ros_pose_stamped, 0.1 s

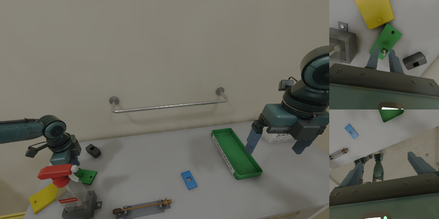R 370 -272 1095, 0 0 -100, 0 -100 0, 110. L 464 342 870, -1 -1 -100, 98 19 -1, 25. Base. Head 0 37. Camera 117 0 1404, 80 0 -60, 0 -100 0
right_pose: {position: {x: 0.3704, y: -0.2716, z: 1.0946}, orientation: {x: 1.000, y: -0.002, z: -0.002, w: 0.000}}
right_gripper: {position: 0.1100}
left_pose: {position: {x: 0.4645, y: 0.3417, z: 0.8699}, orientation: {x: -0.636, y: -0.772, z: 0.005, w: 0.002}}
left_gripper: {position: 0.0248}
base: {forward: 0.0000, left: 0.0000, turn_left: 0.000}
head: {pan: -0.002, tilt: 0.640}

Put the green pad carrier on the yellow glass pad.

right_pose: {position: {x: 0.3701, y: -0.2720, z: 1.0948}, orientation: {x: 1.000, y: -0.002, z: -0.002, w: 0.000}}
left_pose: {position: {x: 0.4655, y: 0.3420, z: 0.8669}, orientation: {x: -0.662, y: -0.749, z: 0.015, w: -0.006}}
left_gripper: {position: 0.0421}
base: {forward: -0.0002, left: -0.0002, turn_left: 0.000}
head: {pan: 0.000, tilt: 0.640}
